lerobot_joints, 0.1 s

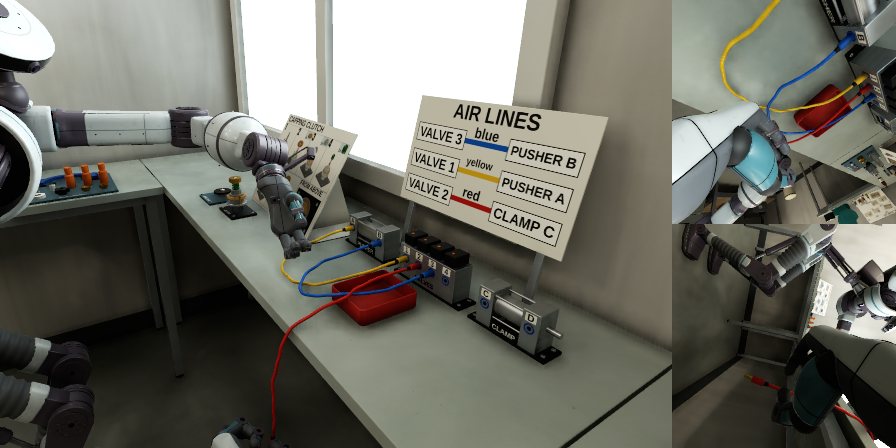R joints 1 65 16 75 -31 91 -6, 468 -613 679, 75 56 -35, -56 82 11, 12, tips 24 35 133, 26 81 135, 9 54 93. L joints 120 1 -90 87 106 -38 155, 612 -476 990, -19 -98 3, 1 2 100, 25, tips 21 -35 153, 30 -81 155, 6 -81 155. Torso joints 328. Camera 279 -1184 1320, 47 80 -37, 86 -50 0
{"right_j1.pos": 1.3, "right_j2.pos": 64.6, "right_j3.pos": 15.7, "right_j4.pos": 75.3, "right_j5.pos": -30.9, "right_j6.pos": 90.7, "right_j7.pos": -5.9, "right_grip.pos": 10, "right_thumb_x.pos": 24.2, "right_thumb_y.pos": 35.0, "right_thumb_z.pos": 133.3, "right_index_x.pos": 25.8, "right_index_y.pos": 81.1, "right_index_z.pos": 135.3, "right_middle_x.pos": 8.9, "right_middle_y.pos": 54.0, "right_middle_z.pos": 92.8, "left_j1.pos": 120.2, "left_j2.pos": 1.3, "left_j3.pos": -89.6, "left_j4.pos": 87.3, "left_j5.pos": 106.4, "left_j6.pos": -38.4, "left_j7.pos": 155.4, "left_grip.pos": 21, "left_thumb_x.pos": 21.3, "left_thumb_y.pos": -35.3, "left_thumb_z.pos": 153.1, "left_index_x.pos": 29.6, "left_index_y.pos": -80.9, "left_index_z.pos": 154.5, "left_middle_x.pos": 6.1, "left_middle_y.pos": -80.5, "left_middle_z.pos": 154.5, "t1.pos": 327.6}

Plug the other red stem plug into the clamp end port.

{"right_j1.pos": 4.4, "right_j2.pos": 64.4, "right_j3.pos": 11.6, "right_j4.pos": 74.6, "right_j5.pos": -30.9, "right_j6.pos": 89.8, "right_j7.pos": -3.8, "right_grip.pos": 11, "right_thumb_x.pos": 24.3, "right_thumb_y.pos": 35.1, "right_thumb_z.pos": 133.4, "right_index_x.pos": 26.2, "right_index_y.pos": 81.8, "right_index_z.pos": 135.0, "right_middle_x.pos": 8.9, "right_middle_y.pos": 54.1, "right_middle_z.pos": 93.0, "left_j1.pos": 120.2, "left_j2.pos": 1.3, "left_j3.pos": -89.6, "left_j4.pos": 87.3, "left_j5.pos": 106.4, "left_j6.pos": -38.4, "left_j7.pos": 155.4, "left_grip.pos": 21, "left_thumb_x.pos": 21.2, "left_thumb_y.pos": -35.3, "left_thumb_z.pos": 153.2, "left_index_x.pos": 29.6, "left_index_y.pos": -81.1, "left_index_z.pos": 154.6, "left_middle_x.pos": 6.0, "left_middle_y.pos": -80.5, "left_middle_z.pos": 154.6, "t1.pos": 327.5}
